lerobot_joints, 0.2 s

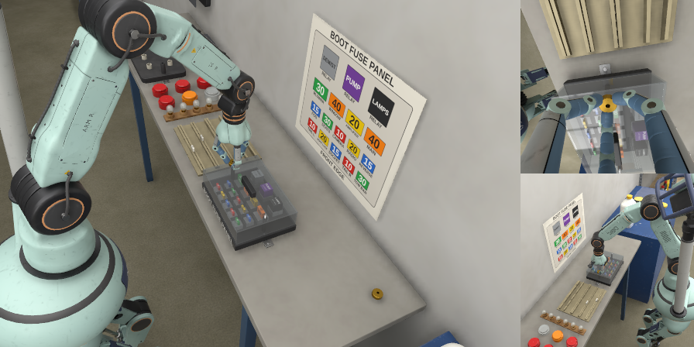R joints -15 18 110 -3 44 56, 427 114 972, 0 0 -100, 77 -63 0, 17, tips 0 -15 145, 15 7 146, -15 9 146. Torso joints 278. Base. Camera 61 -675 1753, 37 63 -69, 89 -44 7
{"j1.pos": -14.6, "j2.pos": 18.3, "j3.pos": 110.0, "j4.pos": -2.6, "j5.pos": 44.0, "j6.pos": 55.7, "grip.pos": 12, "thumb_x.pos": 0.0, "thumb_y.pos": -15.4, "thumb_z.pos": 145.0, "index_x.pos": 15.3, "index_y.pos": 7.4, "index_z.pos": 145.6, "middle_x.pos": -15.3, "middle_y.pos": 8.6, "middle_z.pos": 145.5, "t1.pos": 278.0, "forward.pos": 0.0, "left.pos": 0.0, "turn_left.pos": 0.0}

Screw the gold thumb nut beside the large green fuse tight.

{"j1.pos": -14.4, "j2.pos": 18.1, "j3.pos": 109.9, "j4.pos": -2.6, "j5.pos": 44.1, "j6.pos": 55.2, "grip.pos": 27, "thumb_x.pos": 0.0, "thumb_y.pos": 19.8, "thumb_z.pos": 118.4, "index_x.pos": -29.4, "index_y.pos": -11.9, "index_z.pos": 100.6, "middle_x.pos": 26.2, "middle_y.pos": -17.1, "middle_z.pos": 101.4, "t1.pos": 278.1, "forward.pos": 0.1, "left.pos": 0.0, "turn_left.pos": 0.0}
